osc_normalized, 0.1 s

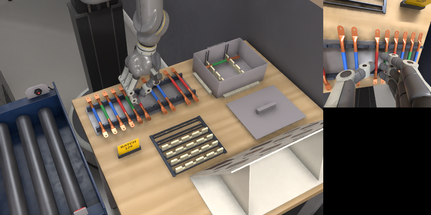R 494 -61 904, 0 -21 -98, -2 -98 21, 11, tips 0 -18 175, 30 16 178, 0 16 178, -30 16 178. Base. Camera 1222 -352 1714, -58 30 -75, 47 88 -1

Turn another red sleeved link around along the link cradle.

[-0.001, -0.006, -0.024, 0.000, 0.000, 0.000, 0.85, 0.000, 0.000, 0.000, 0.000, 0.000, 0.000, 0.000, 0.000, 0.000, 0.000, 0.000, 0.000, 0.000, 0.000, 0.000]
